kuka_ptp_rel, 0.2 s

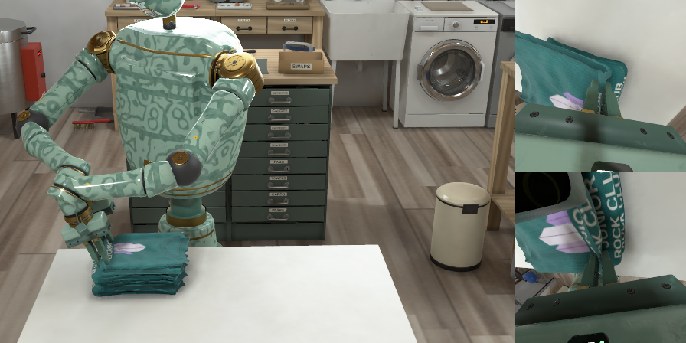R joints 59 18 -86 91 98 -86 58, 358 14 868, -21 27 -94, 56 -75 -34, 8. L joints 60 6 -75 63 103 -131 -41, 451 89 869, -21 28 -94, 57 -74 -35, 8. Torso joints 404. Base. Camera 1612 1323 1803, -77 -51 -38, -55 83 1

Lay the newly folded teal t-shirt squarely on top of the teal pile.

R: PTP_REL {A1 0.10, A2 0.29, A3 0.12, A4 0.09, A5 0.23, A6 -0.09, A7 -0.21}
R: GRIP(6.9)
L: PTP_REL {A1 0.13, A2 -0.42, A3 0.06, A4 -0.63, A5 -0.12, A6 0.06, A7 -0.24}
L: GRIP(7.1)
